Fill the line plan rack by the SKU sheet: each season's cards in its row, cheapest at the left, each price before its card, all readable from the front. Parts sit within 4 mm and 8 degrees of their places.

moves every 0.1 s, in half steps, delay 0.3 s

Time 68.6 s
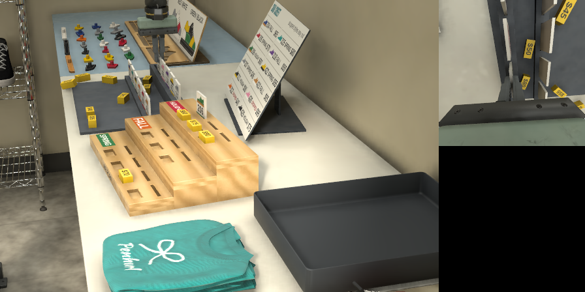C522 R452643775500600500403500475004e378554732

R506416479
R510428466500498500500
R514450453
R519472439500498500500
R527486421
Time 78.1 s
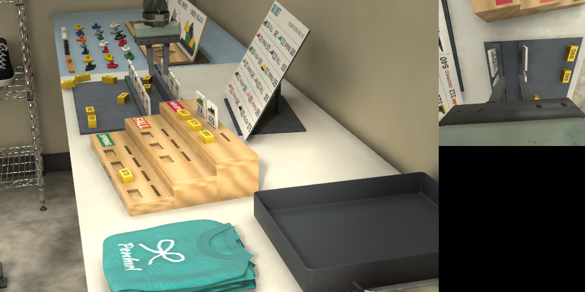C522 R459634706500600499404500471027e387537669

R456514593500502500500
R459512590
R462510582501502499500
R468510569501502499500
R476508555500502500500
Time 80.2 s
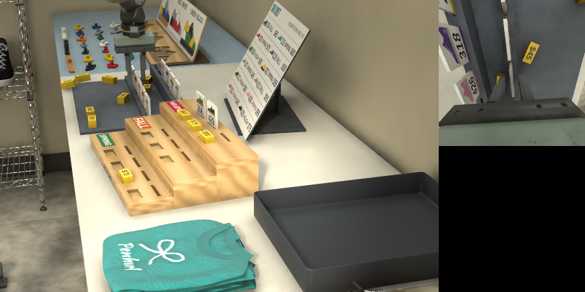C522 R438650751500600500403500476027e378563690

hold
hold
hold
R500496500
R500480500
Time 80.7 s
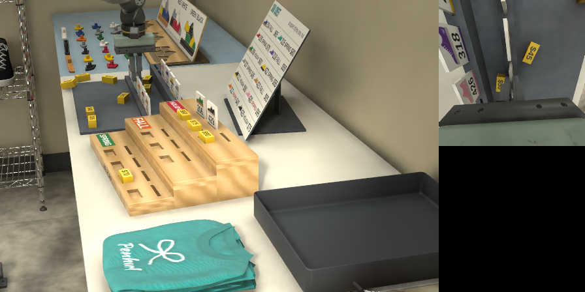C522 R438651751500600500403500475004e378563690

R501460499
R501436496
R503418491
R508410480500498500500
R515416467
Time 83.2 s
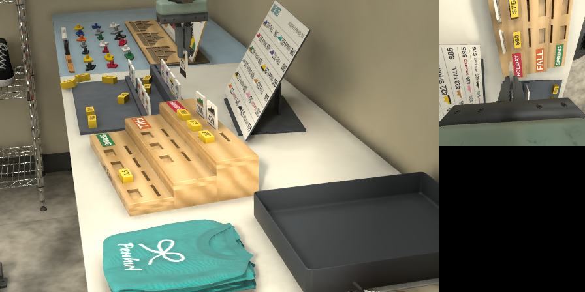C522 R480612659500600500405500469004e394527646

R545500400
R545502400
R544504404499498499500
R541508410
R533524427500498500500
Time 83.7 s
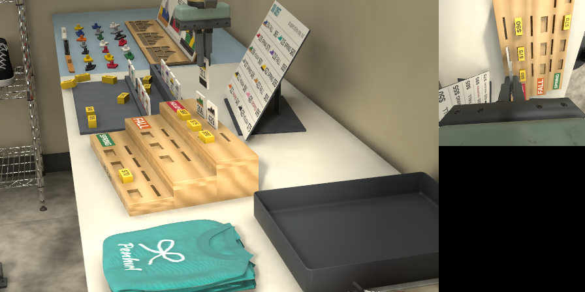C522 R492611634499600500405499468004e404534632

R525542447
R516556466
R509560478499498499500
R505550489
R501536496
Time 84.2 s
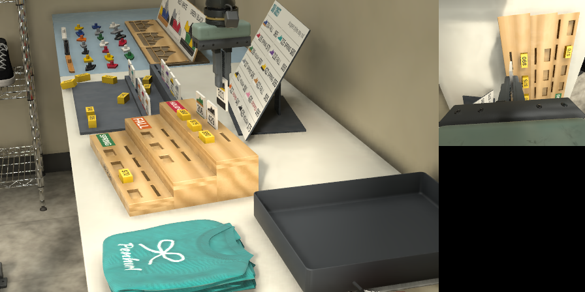C522 R502618610499600500406499466004e413548618

R501518499
hold
hold
hold
R499510501503498500500
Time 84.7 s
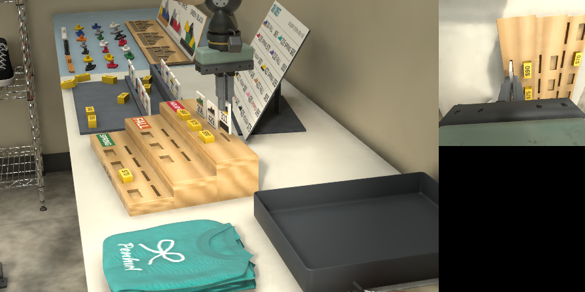C522 R503628608500600499406500465004e415554617

R497520503
R499522501
R499518501
R500518500
R500518500
R500516500
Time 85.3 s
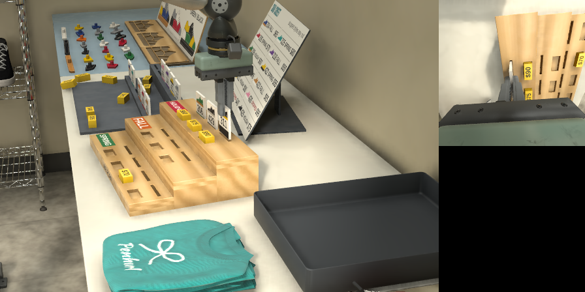C522 R503631608500600501406500465004e415555617

R500508500
hold
hold
R500500500501500501510
R500500500501500501506
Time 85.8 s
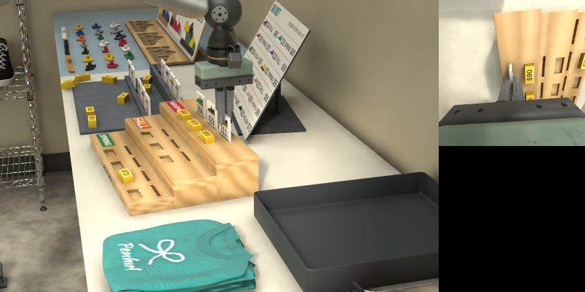C522 R503635608500600501406500465004e415556617

hold
hold
R500498500500500500517
R500488500
R500476500
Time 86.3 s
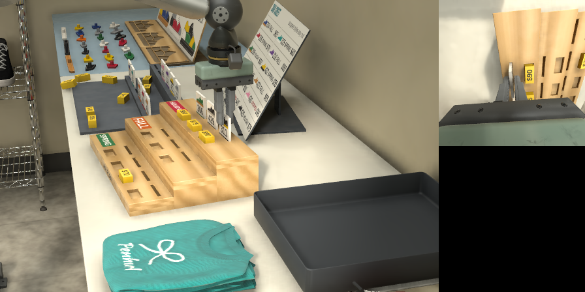C522 R503635608499600501406500465010e416557616

R500466500
R500462500
R500464500
R500472500
R500484500
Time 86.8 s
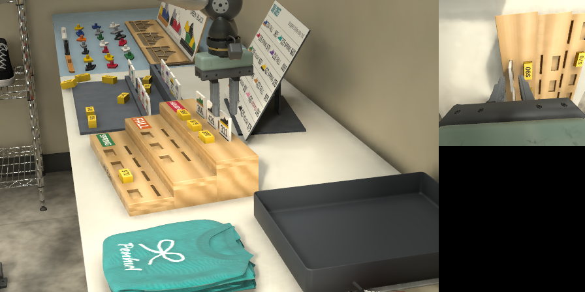C522 R503630608499600501406500465027e415555616

hold
hold
R500500500
B500501500
B500506500
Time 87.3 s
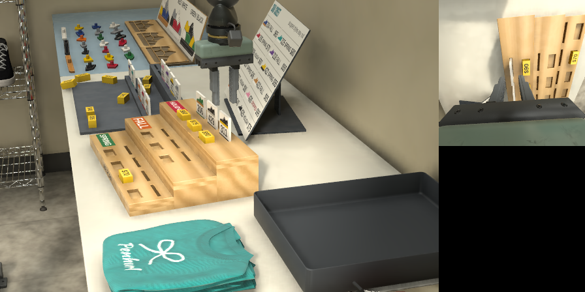C522 R503624608499600501406500465027e414553616

B500518500
B500533500
B500545500
B500553500
B499557500
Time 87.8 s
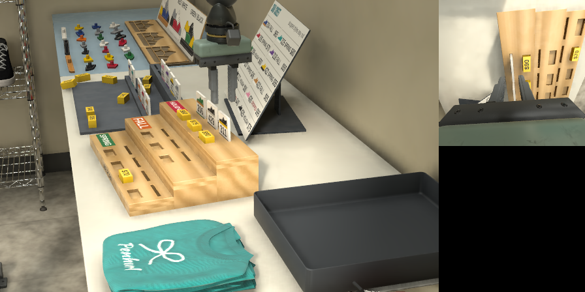C522 R502624613499600501406500465027e413553619

B499556500
B500551500
B500543500
B500531500
B500517500
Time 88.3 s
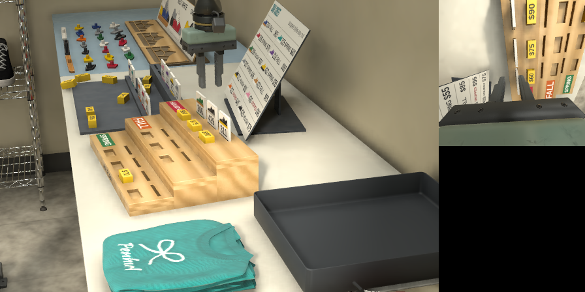C522 R495624640499600501406500465027e406553647

hold
hold
hold
hold
hold
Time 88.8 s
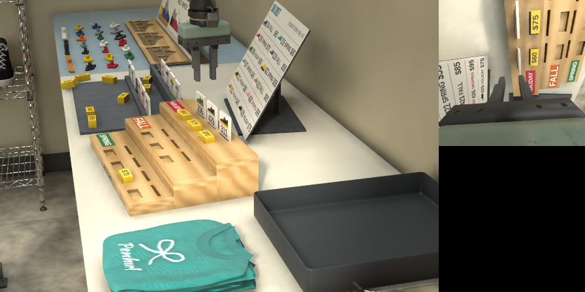C522 R491624654499600501406500465027e403553662

hold
R493502516499492499539
R484502534499484499500
R475502556497478500500
R471506569496476499500
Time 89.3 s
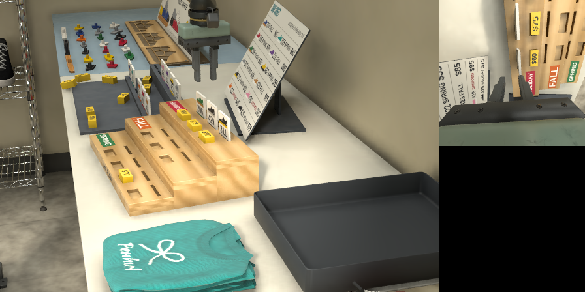C522 R491624654499600501407500464027e403553661

R466506583497474497500
R459506590497474497500
R459508593496474499500
R459508596496474499500
R459508596497476497500
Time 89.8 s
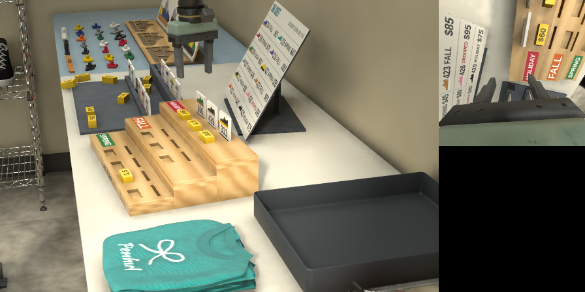C522 R483626672501600499417500444066e397541672

R459506596497474497500
R461506595497474497500
R459508596497474497500
R459506596497474497500
R461508597499476499500
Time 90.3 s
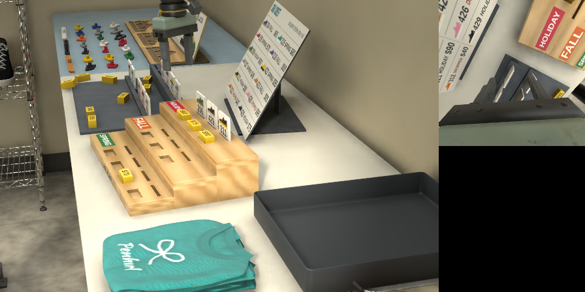C522 R472628699505600496434500425066e389532686

R461508595500476497500
R461508595498474496500
R459506596498474496500
R459508596498474496500
R462512590500474497500
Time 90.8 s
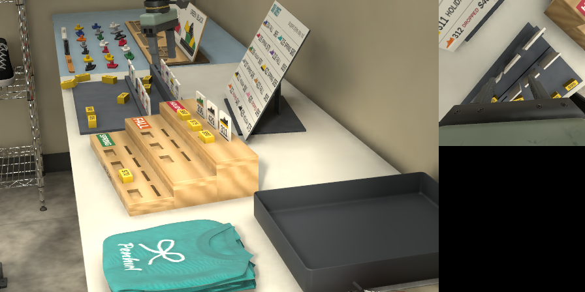C522 R460630726509600496454500411066e381530698

R466520583500474497500
R471538572498474496500
R475554559498474496500
R483560542500474497500
R491556527501476496500
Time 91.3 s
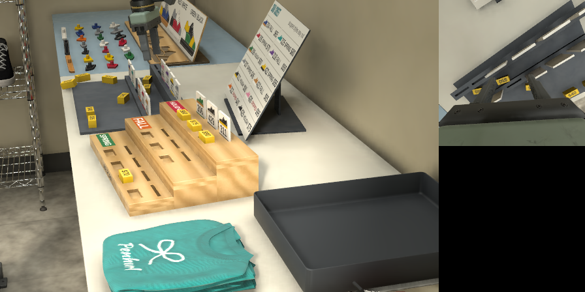C522 R450634751513599497478500402066e375532709

R495544514501480496500
R497532506500484497500
R501516501
R501504501500498500500
R500498500
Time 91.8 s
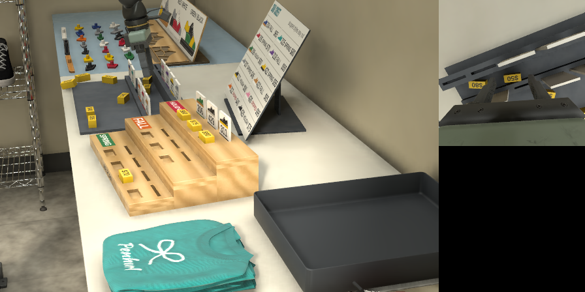C522 R446649760517599500500500400066e376539715

hold
hold
hold
hold
hold
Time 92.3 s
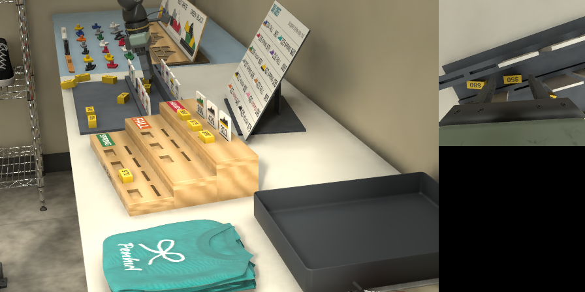C522 R446650760517598500502500400066e376540716

R501520499
R501538499
R501542499
R500532500
R499524499
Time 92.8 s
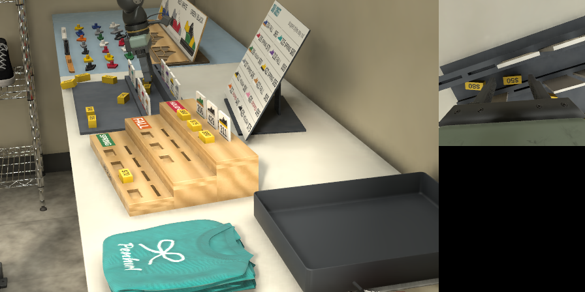C522 R446653759517599500502500400066e377541716

R500514500
R500506500
hold
R500500500500500500471
hold
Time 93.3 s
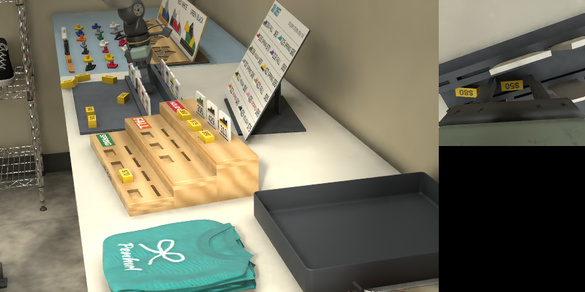C522 R446659759517598500502500400066e378546717

hold
hold
R500498500
R500482500
R500464497
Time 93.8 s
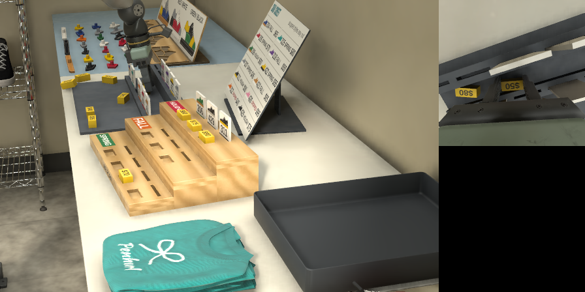C522 R446659759517598500502500400043e378546717

R500450492500502500500
R502446483500506500500
R505452472500518500500
R504464460500530500500
R503470453500534500500
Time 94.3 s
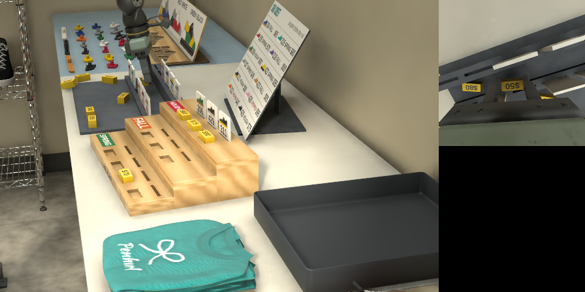C522 R446653759518598500502500400043e377541716

R504470446500536500500
R505474442500538500500
R506484438499538501500
R506492438499536501500
R505496436500536500500
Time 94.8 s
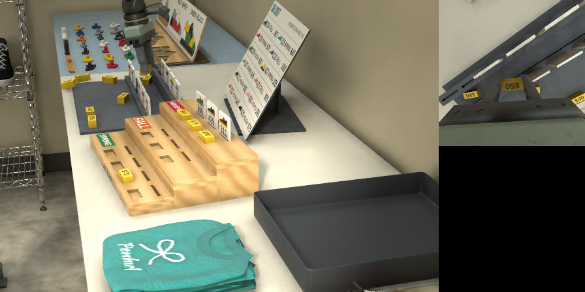C522 R448641745517598495472501404043e373532712

R505496436500536500500
R505498436500536500500
R505500436500536500500
R504498435500536500500
R505498436499536501500
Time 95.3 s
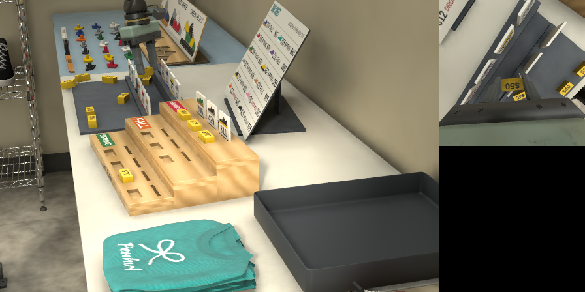C522 R449639728514598490440500420043e373528708

R506498435499538501500
R505498436500538500500
R504498438500536500500
R505498436499536499500
R505498436500536500500
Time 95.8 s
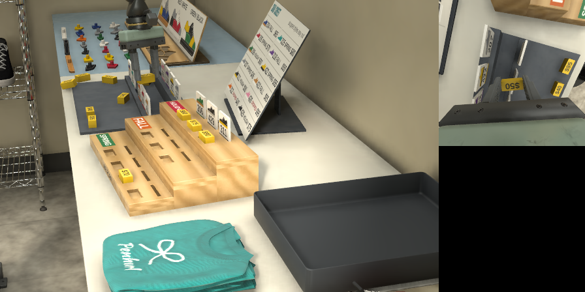C522 R451639710509599485415500447043e374527705

R505498436500536500500
R505498436500536500500
R504498438500536500500
R505498436500536500500
R505500436500536500500
